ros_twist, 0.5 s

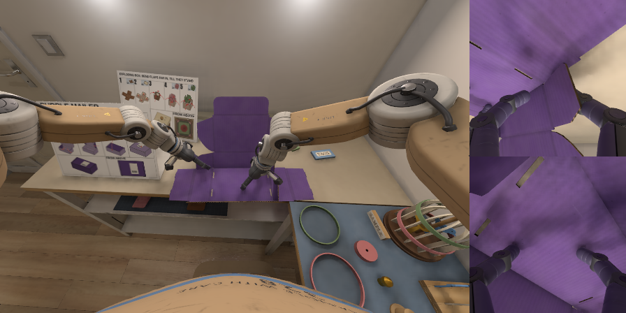R 445 -68 818, 16 17 -97, -71 70 0, 72, tips 0 -44 145, 0 44 145. L 509 131 849, 22 -47 -86, 74 66 -17, 45, tips 0 31 146, 0 -30 147. Base. Head 0 49. Camera 98 0 1363, 66 0 -75, 0 -100 0

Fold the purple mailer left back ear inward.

right_twist: {linear: {x: 0.000, y: 0.001, z: 0.000}, angular: {x: 0.00, y: 0.00, z: 0.00}}
right_gripper: {position: 0.074}
right_thumb: {thumb_x: 0.000, thumb_y: -0.002, thumb_z: 0.000}
right_index: {index_x: 0.000, index_y: 0.000, index_z: 0.002}
left_twist: {linear: {x: -0.075, y: -0.076, z: 0.021}, angular: {x: -0.52, y: -0.01, z: -0.24}}
left_gripper: {position: 0.006}
left_thumb: {thumb_x: 0.000, thumb_y: -0.039, thumb_z: -0.010}
left_index: {index_x: 0.000, index_y: 0.048, index_z: -0.016}
cmd_vel: {linear: {x: 0.000, y: 0.000}, angular: {z: 0.000}}
head: {pan: 0.00, tilt: 0.00}
